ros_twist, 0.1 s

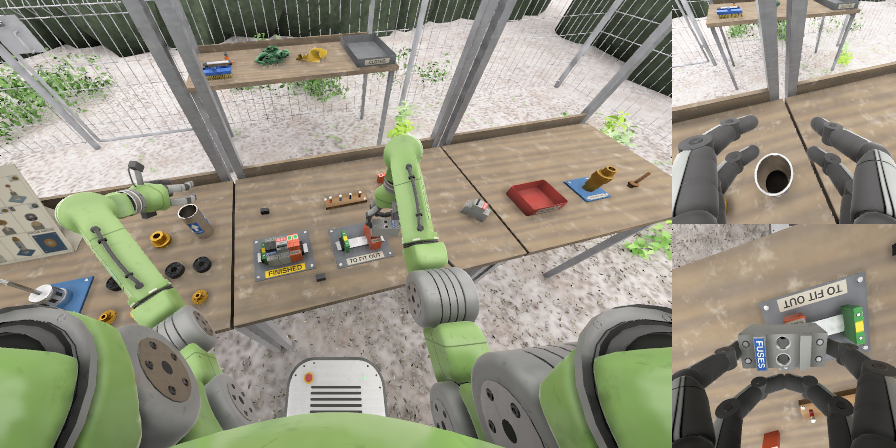R 533 -153 131, 0 -1 -100, 1 100 -1, 76, tips 18 -47 147, 18 46 147, -18 5 138, -18 -5 138. L 587 467 213, 82 -6 -57, -8 -100 -1, 54, tips 18 35 147, 18 -35 146, -18 -35 146, -18 35 147. Base. Head 0 54. Camera 106 1 710, 58 0 -81, 0 -100 0

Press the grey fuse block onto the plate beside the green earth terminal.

right_twist: {linear: {x: -0.006, y: 0.074, z: -0.001}, angular: {x: -0.03, y: 0.01, z: -1.33}}
right_gripper: {position: 0.061}
right_thumb: {thumb_x: 0.000, thumb_y: 0.000, thumb_z: 0.000}
right_index: {index_x: 0.000, index_y: 0.000, index_z: 0.000}
right_middle: {middle_x: 0.000, middle_y: 0.000, middle_z: 0.000}
right_ring: {ring_x: 0.000, ring_y: 0.000, ring_z: 0.000}
left_twist: {linear: {x: 0.000, y: 0.000, z: 0.000}, angular: {x: 0.00, y: 0.00, z: 0.00}}
left_gripper: {position: 0.054}
left_thumb: {thumb_x: 0.000, thumb_y: 0.000, thumb_z: 0.000}
left_index: {index_x: 0.000, index_y: 0.000, index_z: 0.000}
left_middle: {middle_x: 0.000, middle_y: 0.000, middle_z: 0.000}
left_ring: {ring_x: 0.000, ring_y: 0.000, ring_z: 0.000}
cmd_vel: {linear: {x: 0.000, y: 0.000}, angular: {z: 0.00}}
head: {pan: 0.00, tilt: 0.00}
